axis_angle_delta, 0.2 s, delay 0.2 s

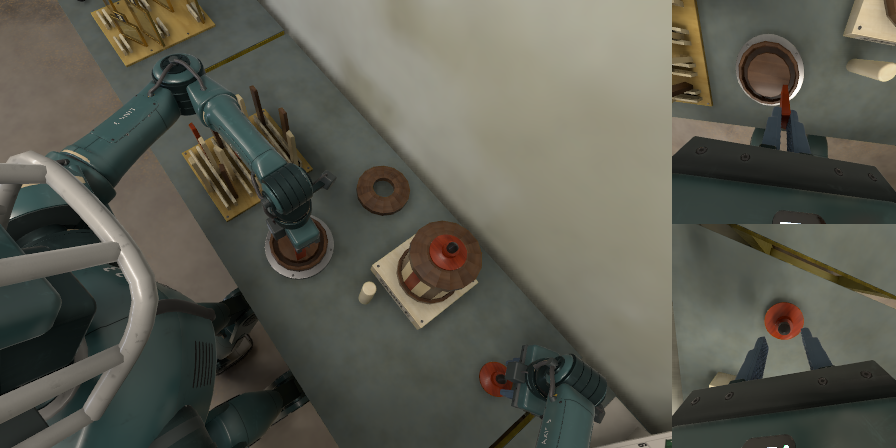R 548 -392 74, 0 0 -100, -84 -54 0, 47. L 352 76 175, -1 1 -100, -7 -100 -1, 9. Base. Camera 256 -169 871, 24 30 -93, 81 -58 2

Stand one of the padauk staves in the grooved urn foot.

right position: 0.0 0.0 0.0
left position: 1.7 -1.5 -0.5; rotation: 0.01 0.01 1.00 4.4; gripper: 0.0
